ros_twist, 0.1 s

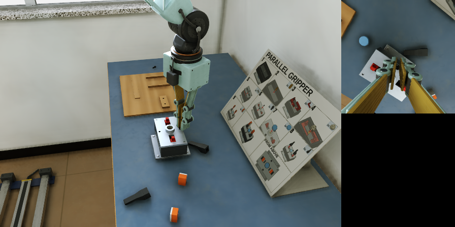R 827 229 96, 0 1 -100, 47 -88 -1, 7. Camera 628 -513 710, 16 78 -60, 98 -20 1

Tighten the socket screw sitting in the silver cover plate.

twist: {linear: {x: 0.009, y: -0.025, z: 0.000}, angular: {x: -0.02, y: 0.04, z: -1.56}}
gripper: {position: 0.000}
